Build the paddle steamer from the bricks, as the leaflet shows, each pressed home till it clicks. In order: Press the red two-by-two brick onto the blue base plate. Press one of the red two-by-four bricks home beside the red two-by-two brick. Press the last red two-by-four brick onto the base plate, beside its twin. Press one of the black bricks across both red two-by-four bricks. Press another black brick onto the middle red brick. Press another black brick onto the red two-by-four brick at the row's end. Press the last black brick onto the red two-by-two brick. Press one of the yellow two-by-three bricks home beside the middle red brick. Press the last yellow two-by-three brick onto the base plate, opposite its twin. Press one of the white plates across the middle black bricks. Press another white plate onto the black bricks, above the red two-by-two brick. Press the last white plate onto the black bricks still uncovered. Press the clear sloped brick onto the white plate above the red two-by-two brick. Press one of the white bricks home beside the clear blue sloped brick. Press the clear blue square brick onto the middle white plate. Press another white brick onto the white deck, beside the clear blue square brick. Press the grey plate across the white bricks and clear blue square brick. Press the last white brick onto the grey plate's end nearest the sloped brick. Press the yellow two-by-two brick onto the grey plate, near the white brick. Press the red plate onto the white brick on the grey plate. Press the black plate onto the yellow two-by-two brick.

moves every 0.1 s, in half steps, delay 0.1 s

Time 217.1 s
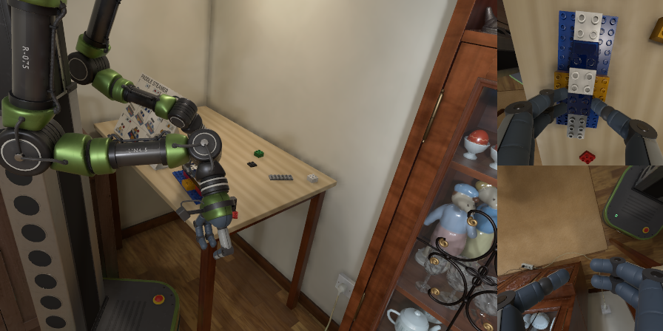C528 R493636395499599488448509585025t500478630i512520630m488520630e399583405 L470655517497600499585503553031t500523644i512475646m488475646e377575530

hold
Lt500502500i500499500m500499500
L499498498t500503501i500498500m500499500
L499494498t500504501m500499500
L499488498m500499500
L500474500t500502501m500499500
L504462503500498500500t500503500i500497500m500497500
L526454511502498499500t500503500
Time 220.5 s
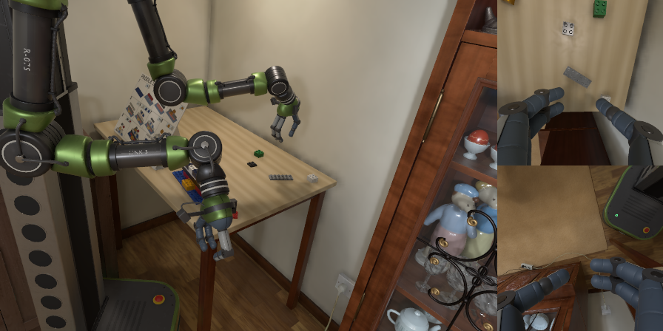C528 R493638395499599488448509585025t500478630i512520630m488520630e399584405 L547626547506600507579491560044t500531645i512470646m488470646e445583522

R500566500e502556499 L498566501e500556500
R500560500e502556499 L498560501e500556500
R498554501e500556500 L498554501e500556500
R497554499e500556500 L497552499e500556500
R497552499e500556500 L497550499e500556500
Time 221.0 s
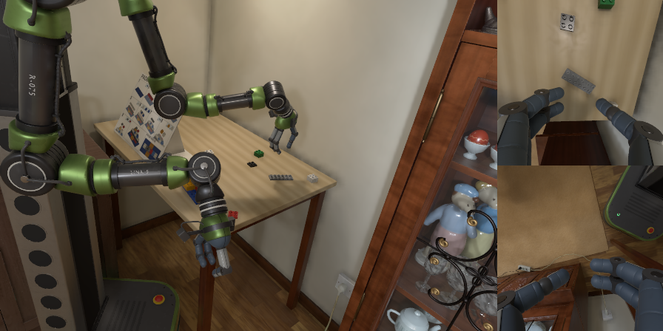C528 R493650395499599488448509585025t500478630i512520630m488520630e399596405 L547639547506600507579491560044t500531645i512470646m488470646e444595522

R497540499e500556500 L499540498e503554501
hold
hold
hold
hold
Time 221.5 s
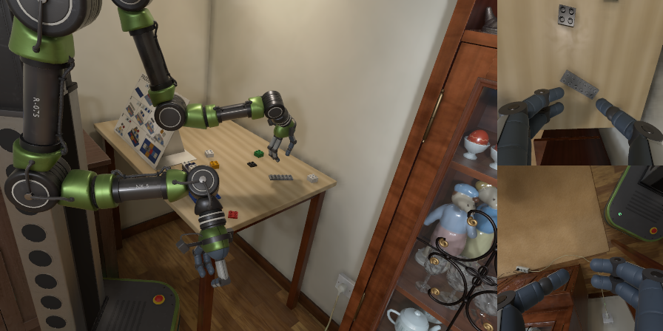C528 R493658395499599488448509585025t500478630i512520630m488520630e399605405 L547646547506600507579491560044t500531645i512470646m488470646e445604522

L514496501495502498500
L539494504489504497500i500501500
L572502507485508497500
L595516509483508498500
R500500500 L613532508482510496500
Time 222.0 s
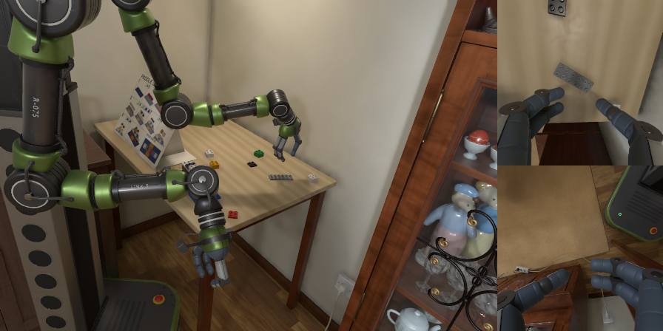C528 R493658395499599488448509585025t500478630i512520630m488520630e399605405 L554646548507600502581493559043t500531645i512470646m488470646e449602523

L620540509482510496500
L614544510482508496500
L600542508484508495500
R497500499 L575534505486506496500
L549524503489506497500
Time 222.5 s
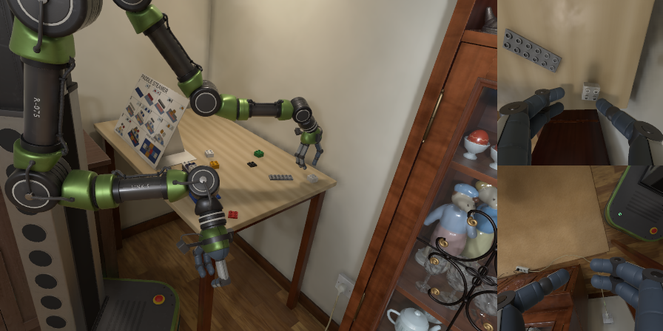C528 R493658395499599488448509585025t500478630i512520630m488520630e399605405 L577654549508599489584499554043t500531645i512471646m488470646e471591529

L526512502
hold
hold
hold
hold
hold
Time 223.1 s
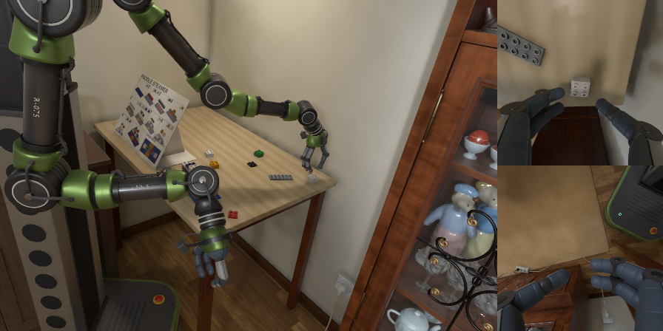C528 R493658395499599488448509585025t500478630i512520630m488520630e399605405 L582657550509598485585500552043t500531645i512471646m488470646e479585531

hold
hold
L496498497
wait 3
L499512498
L501528497
L501540497
